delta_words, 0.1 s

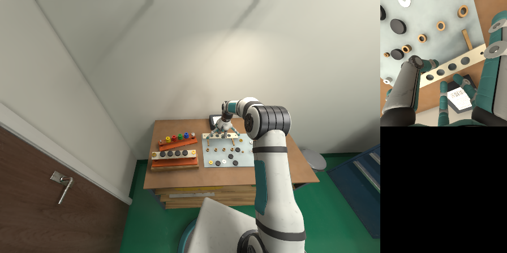R 228 784 601, 0 100 0, -13 0 99, 44, tips 0 -30 147, 113 -37 129, 18 24 146, -17 25 146, -113 -37 129. Base. Camera 1738, 0 76 65, 100 0 0

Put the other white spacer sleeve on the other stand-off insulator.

R right 54 up 1 near 6 cw 4 open 1t500500500i499501500m500500500r500501500l500500499 B500500500
